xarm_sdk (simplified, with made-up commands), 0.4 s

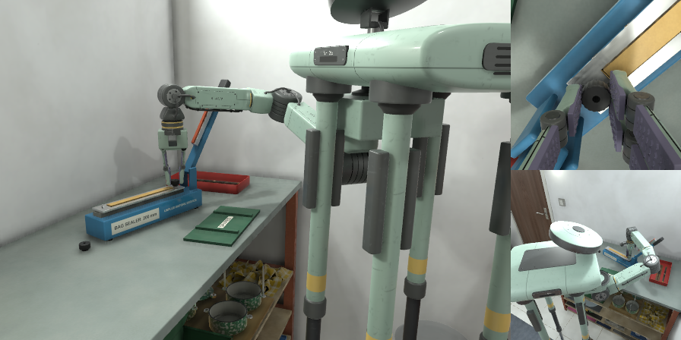R 555 399 105, 0 -1 -100, 15 99 -1, 24. Base. Camera -693 552 436, 92 -30 -24, -31 -95 1
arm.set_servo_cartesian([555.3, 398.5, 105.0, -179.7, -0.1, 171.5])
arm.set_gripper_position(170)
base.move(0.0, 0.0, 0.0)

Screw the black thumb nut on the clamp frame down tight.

arm.set_servo_cartesian([555.3, 398.5, 104.0, -180.1, 0.6, 116.4])
arm.set_gripper_position(102)
base.move(-0.1, 0.0, 0.0)
